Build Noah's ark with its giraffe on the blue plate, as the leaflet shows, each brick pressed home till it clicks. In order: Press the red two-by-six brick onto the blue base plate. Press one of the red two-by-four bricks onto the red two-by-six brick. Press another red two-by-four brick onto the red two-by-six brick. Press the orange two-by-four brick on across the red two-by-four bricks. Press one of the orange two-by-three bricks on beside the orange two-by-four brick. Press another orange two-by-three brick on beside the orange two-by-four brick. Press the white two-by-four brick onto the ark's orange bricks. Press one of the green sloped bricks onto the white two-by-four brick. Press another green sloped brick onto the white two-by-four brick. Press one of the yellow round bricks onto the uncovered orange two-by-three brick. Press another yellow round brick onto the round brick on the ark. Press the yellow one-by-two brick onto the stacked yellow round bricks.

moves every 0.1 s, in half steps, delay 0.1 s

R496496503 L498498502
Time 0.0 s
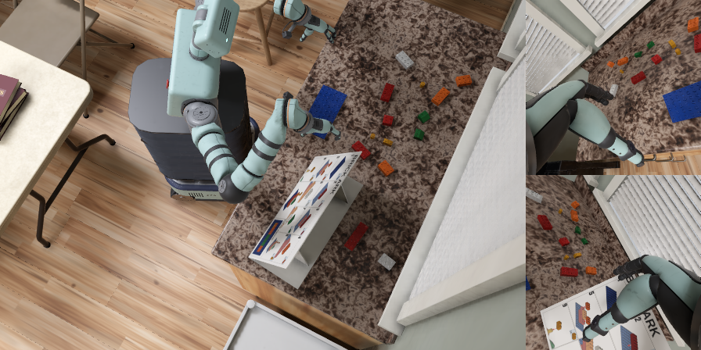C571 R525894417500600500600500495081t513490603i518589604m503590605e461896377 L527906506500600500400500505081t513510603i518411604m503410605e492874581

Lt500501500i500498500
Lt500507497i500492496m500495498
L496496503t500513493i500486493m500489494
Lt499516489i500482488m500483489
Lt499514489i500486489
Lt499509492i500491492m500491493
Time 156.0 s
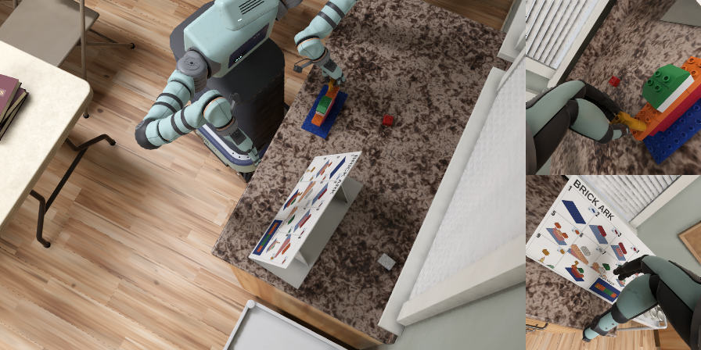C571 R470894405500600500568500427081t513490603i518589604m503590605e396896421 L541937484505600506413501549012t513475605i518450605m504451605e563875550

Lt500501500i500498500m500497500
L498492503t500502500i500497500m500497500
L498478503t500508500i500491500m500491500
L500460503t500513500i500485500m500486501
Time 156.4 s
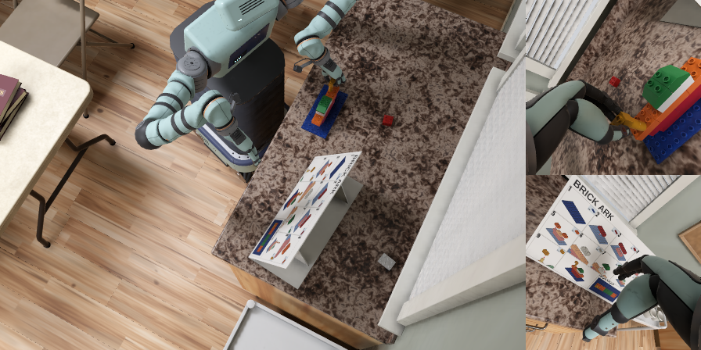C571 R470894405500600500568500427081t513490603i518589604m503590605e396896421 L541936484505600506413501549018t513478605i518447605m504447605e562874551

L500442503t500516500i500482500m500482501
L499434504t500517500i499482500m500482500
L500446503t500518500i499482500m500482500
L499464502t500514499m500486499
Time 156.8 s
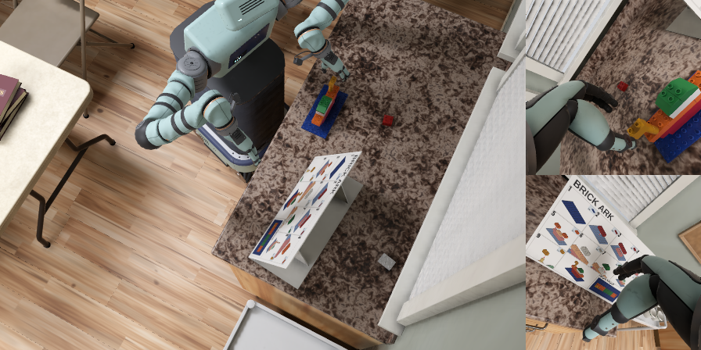C571 R470894405500600500568500427081t513490603i518589604m503590605e396896421 L541924484505600506413501549058t513496605i518426606m504426606e560870555

L499480502i500492499
Lm500496500
Lt500501500i500498500
hold
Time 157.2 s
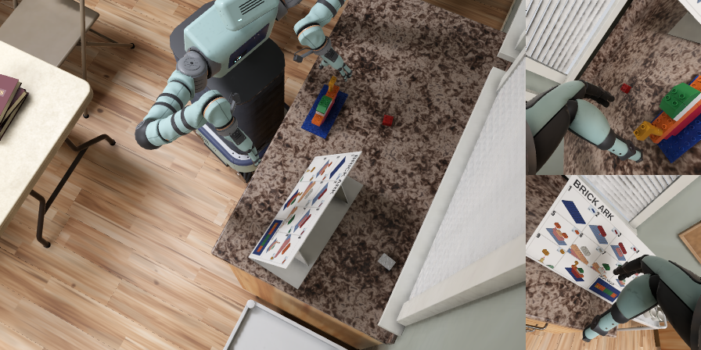C571 R470894405500600500568500427081t513490603i518589604m503590605e396896421 L541920484505600506413501549080t513507604i518415605m504415605e559869556

hold
hold
hold
hold
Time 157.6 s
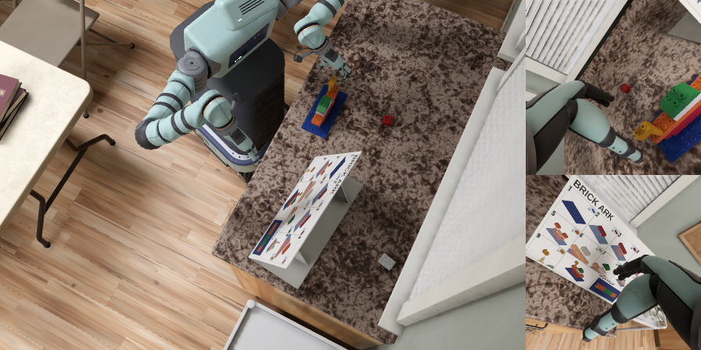C571 R470894405500600500568500427081t513490603i518589604m503590605e396896421 L541920484505600506413501549080t513507604i518414605m504414605e559869556

hold
hold
hold
hold
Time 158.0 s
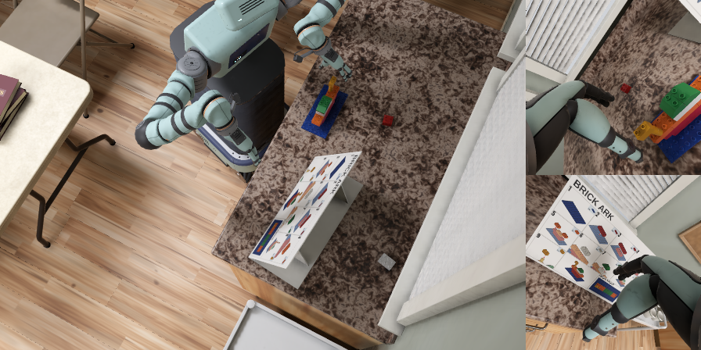C571 R470894405500600500568500427081t513490603i518589604m503590605e396896421 L541921484505600506413501549080t513507604i518414605m504414605e559869556

hold
hold
hold
hold
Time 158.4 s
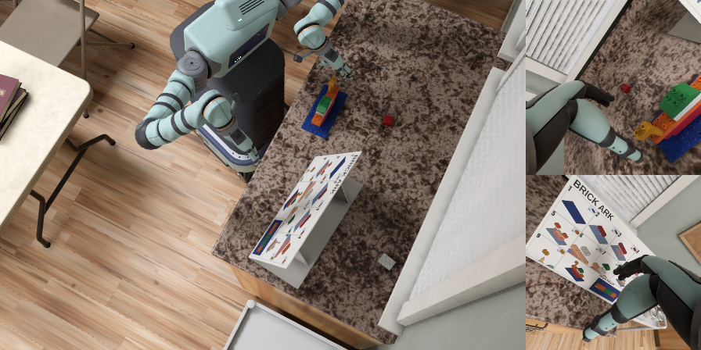C571 R470894405500600500568500427081t513490603i518589604m503590605e396896421 L541921484505600506413501549080t513507604i518414605m504414605e559869556

done
